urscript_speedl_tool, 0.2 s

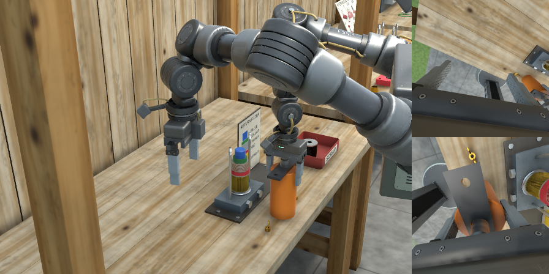R 208 780 1354, 1 100 0, -85 1 53, 76. L -58 575 1055, 0 100 0, 31 0 95, 110. Base. Camera 905, -1 43 90, 100 2 0

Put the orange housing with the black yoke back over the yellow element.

speedl(in_tool([0.003, -0.003, -0.185, 0.00, 0.00, 0.00]), a=5) # right
rq_move(104) # right
speedl(in_tool([0.000, 0.000, 0.000, 0.00, 0.00, 0.00]), a=5) # left
rq_move(0) # left
set_base([0.000, 0.000, 0.00])
